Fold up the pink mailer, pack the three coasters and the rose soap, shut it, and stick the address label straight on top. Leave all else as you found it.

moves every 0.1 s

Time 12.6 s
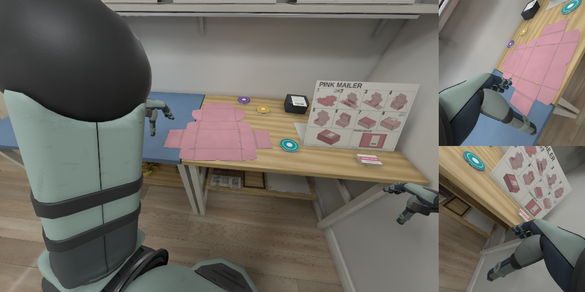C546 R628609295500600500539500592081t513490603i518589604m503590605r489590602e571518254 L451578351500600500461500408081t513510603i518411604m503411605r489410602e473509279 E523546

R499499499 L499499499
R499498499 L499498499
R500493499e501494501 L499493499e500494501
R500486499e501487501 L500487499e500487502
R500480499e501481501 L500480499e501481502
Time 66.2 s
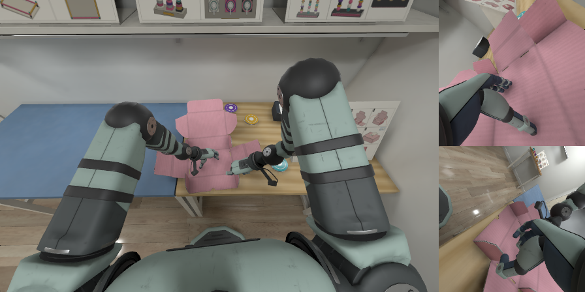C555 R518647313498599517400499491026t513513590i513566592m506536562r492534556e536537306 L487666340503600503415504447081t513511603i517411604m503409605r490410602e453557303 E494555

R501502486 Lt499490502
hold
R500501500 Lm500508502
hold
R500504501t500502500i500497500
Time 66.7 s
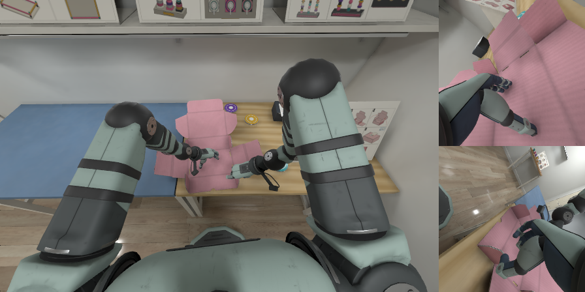C555 R518648311497598518400499491026t513513590i513566592m506536562r492534556e536538306 L487666340503600503415504447081t513512603i517411604m503409605r490410602e453557303 E494555

R501515504t501504500i501495500 Lt499488503
R501525507
R501528508499500499500t501503500i501495500 Lt500487503
R500523506t500502500i500495500
R500513503i500495500 Lt500486503m499508502
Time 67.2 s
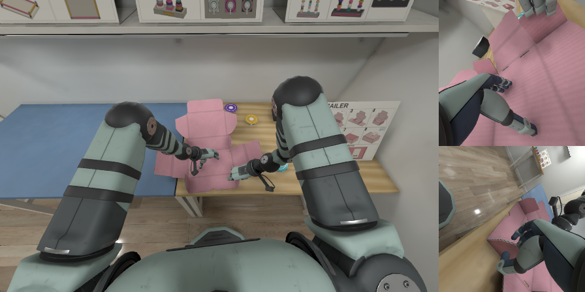C555 R519659314498599517400500491017t514518590i514558592m506536562r492534556e537547311 L487666340503600503415504447081t513512603i517411604m504409605r490410602e453556303 E494555

Rt500502500i500495500
Rt501504500i501495500 Lt499485504m499509503
Ri501495500
Rt501504500i501495500 Lt500485504
Rt500504500i500495500 Lt500485503m499510502
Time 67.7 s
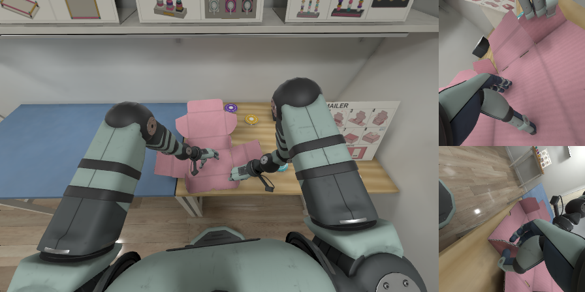C555 R519659314498599517400500491009t515522591i515551592m506536562r492534556e538548311 L487666340503600503415504447081t513510603i517411604m503409605r490410602e453556303 E494555

Rt500504500i500495500
Rt500504500i501495500
Rt500504500i501495500 Lt500486503
Rt500504500i501495500 Lm500511502
Rt500502498i500497498
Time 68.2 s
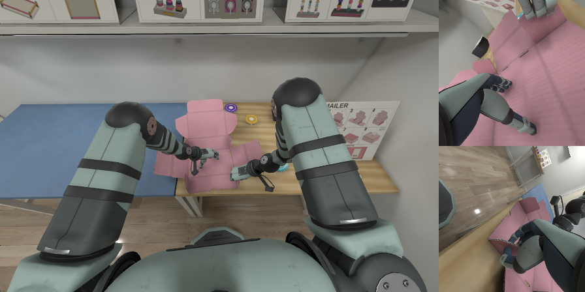C555 R519659314498599517400500491001t515526591i516544592m506536562r492534556e537548311 L487666340503600503415504447081t513511603i517411604m503409605r490410602e453556303 E494555

Rt501510494i502492493m500500498r500500498
Rt502518489i503486488m500500497
Rt503522486i504485487
R499500501i503487490m500500497r500500498
R499501503t503524485i504484488m500500497 Lt500485503
R499501504r500500498 Lm500512503
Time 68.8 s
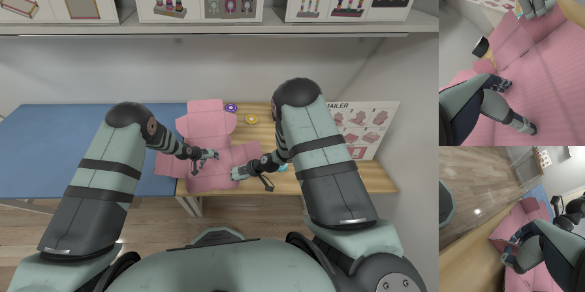C555 R519659314498599517400500491000t515528590i517540588m506536558r492535554e537548311 L487666340503600503415504447081t513511603i517411604m503410605r490410602e453556303 E494555

Rm500500497r500500498 Lt500484503
Rr500500498 Lm500512503
L498513498t500485503
Ri504484487m500500498r500500498 Lt500486503
R500501505 Lt500487503m500513503
R500500506 Lt500488503
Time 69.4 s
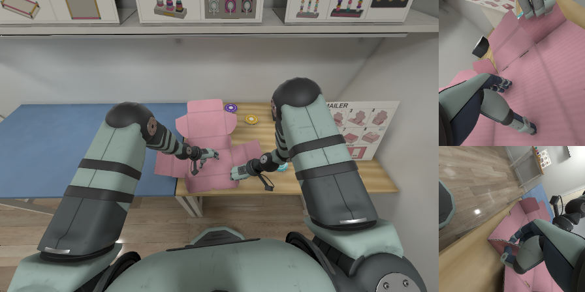C555 R518659315498599516400500491000t515528590i517540589m506537555r492535551e537548312 L487666340503600503415504447081t513510603i517411604m503409605r490410602e453557304 E494555

R500497509m500500498r500500498
R500495512 Lt500489502m500513502
R499494515 L498513497m500513502
R498493517t503524483m500500498r500501498
R497493520 Lt500489502m500513502
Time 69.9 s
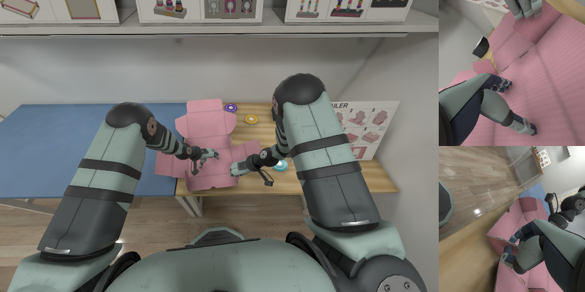C555 R518656319498599516400500491000t515528591i517539589m506538554r492535549e537545310 L487666340503600503415504447081t513511603i517411604m502410605r490410602e453557304 E494555

R496494522 Lt500490502m501513502
R496496524 Lt499491502
R496498526 Lt500492501
R496502526 Lt499494501m502514502
R496505525 Lt499495500
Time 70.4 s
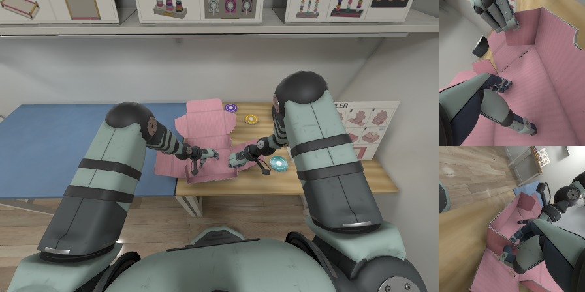C555 R516654329498599516400500491000t516528591i517540589m506538552r492536547e537545310 L487666340503600503415504447081t513511603i517411604m502409605r490410602e453557304 E494555

R497508523
R497510521
R498511518i504483484 Lm502514502
R499511515 Lt499494502
R500510512 Lt499493502
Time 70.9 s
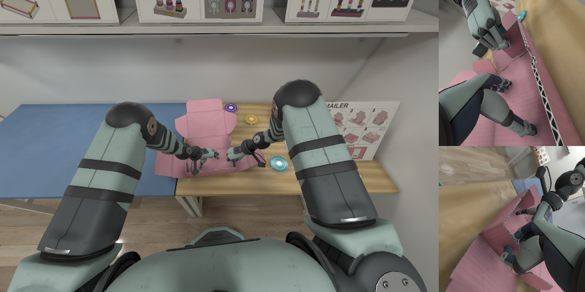C555 R515658338498599516400499491000t516529591i517540590m506538552r492536547e538550312 L487666340503600503416504447081t513512602i517411604m503410605r490410602e453557303 E494555

R500509509
R499506506 L497513495t498493502
Lt498493501
L497514496m502514503
Lt499494501m503514503
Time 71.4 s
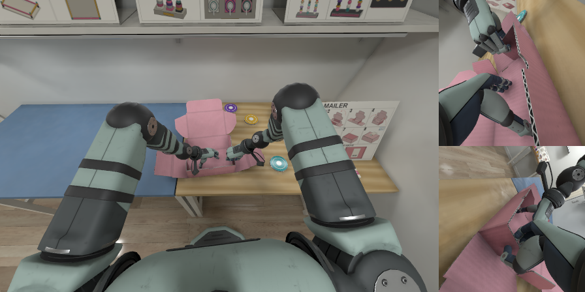C555 R514659340498599516400499491000t516529590i517540590m506538552r492536547e539552313 L487666341503600503416504446081t512512602i517411604m502410605r490410602e453557304 E494555

hold
L498515496t499494501
R501506505t502523484
L498514495
R501507505
L498514496
hold
Lm503515502
hold
hold
hold
hold
Lm503516502
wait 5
Lt498494502
hold
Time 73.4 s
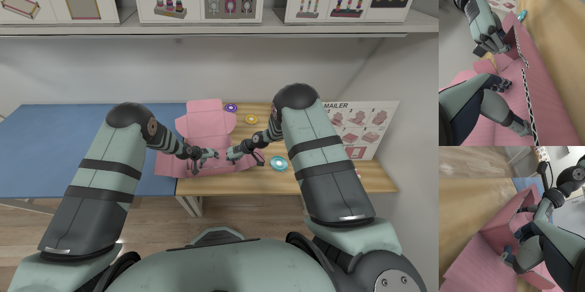C555 R514659340498599516400499491000t516528590i517540590m506538552r492536547e539552313 L487666341503600503416504446081t513512602i517411604m503410605r490410602e453557304 E494555

Lt498494501
hold
L497514495
Lt497494501
Lt497494501
hold
Lm502515502
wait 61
Lm503515501
hold
hold
hold
Lm502514502
hold
Lm502513503
hold
hold
